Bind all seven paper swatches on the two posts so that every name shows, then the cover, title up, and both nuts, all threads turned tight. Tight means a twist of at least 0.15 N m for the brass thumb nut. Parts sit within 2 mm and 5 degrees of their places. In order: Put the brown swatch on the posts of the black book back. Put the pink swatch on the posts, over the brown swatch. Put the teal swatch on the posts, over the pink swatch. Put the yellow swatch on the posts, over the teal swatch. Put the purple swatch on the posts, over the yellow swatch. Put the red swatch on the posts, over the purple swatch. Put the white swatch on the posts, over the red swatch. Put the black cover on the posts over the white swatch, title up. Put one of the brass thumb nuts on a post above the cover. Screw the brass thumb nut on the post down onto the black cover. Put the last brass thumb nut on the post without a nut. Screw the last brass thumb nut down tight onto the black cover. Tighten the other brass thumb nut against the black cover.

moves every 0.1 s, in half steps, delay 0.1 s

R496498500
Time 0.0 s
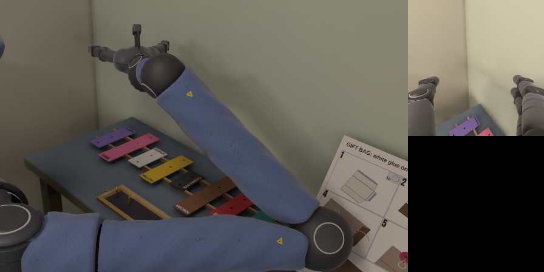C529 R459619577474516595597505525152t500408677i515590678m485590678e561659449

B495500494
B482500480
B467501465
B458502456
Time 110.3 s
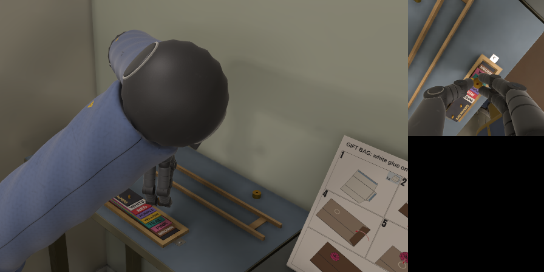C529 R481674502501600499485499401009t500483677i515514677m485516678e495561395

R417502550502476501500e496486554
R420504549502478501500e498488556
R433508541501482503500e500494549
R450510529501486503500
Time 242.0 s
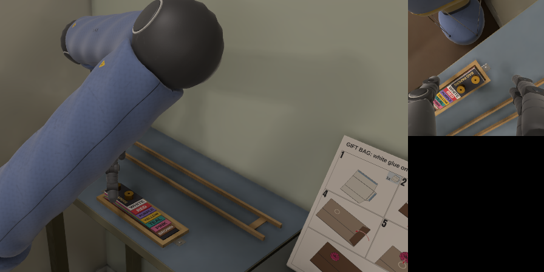C529 R455674522500600500488500599152t500409677i515590678m485589678e495558422

R497498501500470500500t500511500i500489500m500489500e496496494
R498498499500436500500t500512500i500488500m500488500
R498498499500414500500t500511500i500489500m500488500e491492495
R497498501498410499500t500508500i500489500m500489500
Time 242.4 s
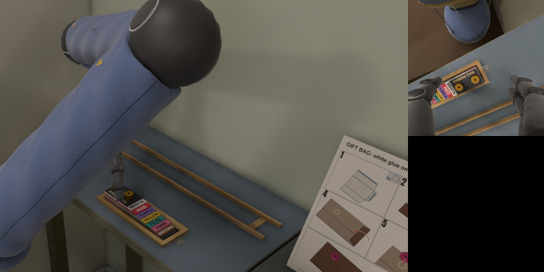C529 R455674522500600500457500590137t500419677i515579678m485579678e493556421

R497498501498410499500t500506500i500489500m500489500e491492497
R497498501500412500500t500506500i500489500m500489500
R498496499500412500500t500506500i500489500m500489500e490492492
R497498501500410500500t500507500i500489500m500489500
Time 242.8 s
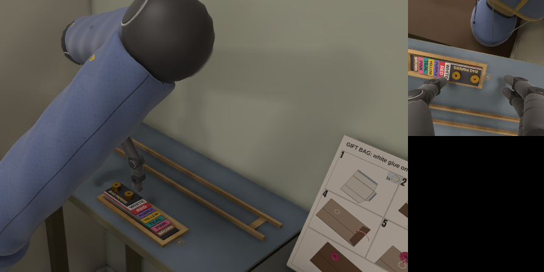C529 R455674522500600500411500545116t500427677i515566678m485565678e491554420

R496498501500410500500t500508499i500489500m500488500e488490498
R497498501498412499500t500509499i500489500m500488500
R497498501499410497500t500509500i500489499m500488498e487488495
R497498501500410500500t500509500i500488494m500488492
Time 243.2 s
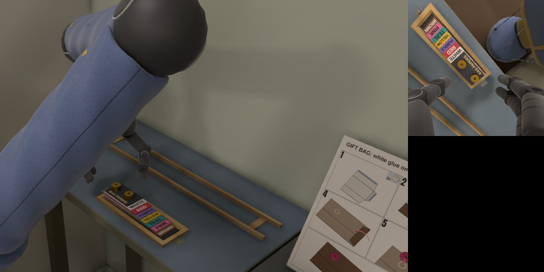C529 R455674522500600500402500481092t500437677i515553678m485551678e488552420

R496498501500410500500t500509500i500488489m500488487e489492494
R498498499500412500500t500509499i500487483m500488484
R497498501498410499500t500509498i500489487m500489489e488490498
R497498501498410499500t500512491i500490493m500490495
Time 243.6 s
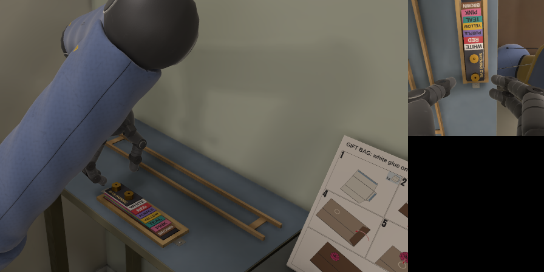C529 R455674522500600500435500424065t500448676i515535664m485535663e485550420

R496498501500410500500t500512487i500490498m500490499e487490495
R498498499500412500500t500512485i500494500m500494500
R498498499500440500500t500511490i500495500m500494500
R497498501500476500500t500509495i500496500
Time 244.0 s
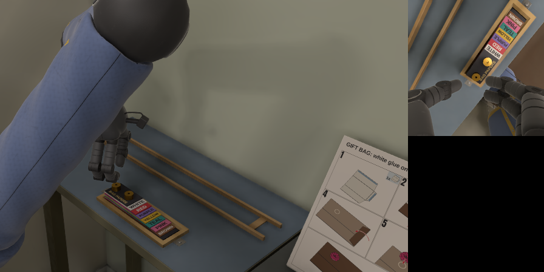C529 R455674522500600500493500400039t500464662i515526660m485525660e483548420

Rt500507499
Rt500505500
Rt500506500
R496504501t500504499i500499499m500498499
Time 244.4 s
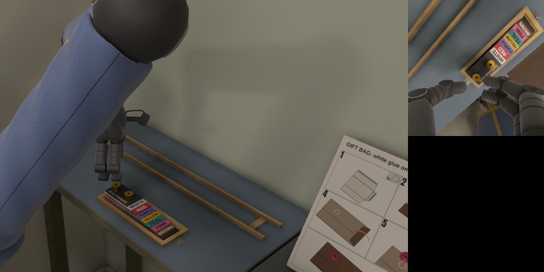C529 R455674522500600500498500400027t500472659i515522660m485522660e483548419

R496514501t500506497i500496498m500496498
R496524501t500501499i500499499m500499499
R497534501t500503499i500497499m500498499e512510515
R498536499t500499502i500502501m500502501e513510517
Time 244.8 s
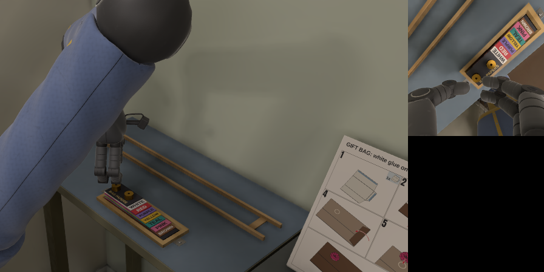C529 R455678522500600500498500400020t500477657i515520659m485520659e485550422

R496530499m500502501e514512515
R496522499t500499501
R497514501
R497506501
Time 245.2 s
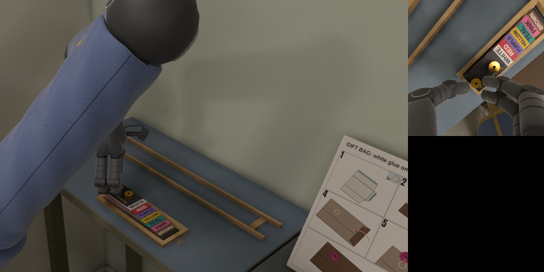C529 R455685522500600500498500400022t500477659i515522660m485521660e487551425

hold
hold
hold
Rt500506500i500495500m500495500
hold
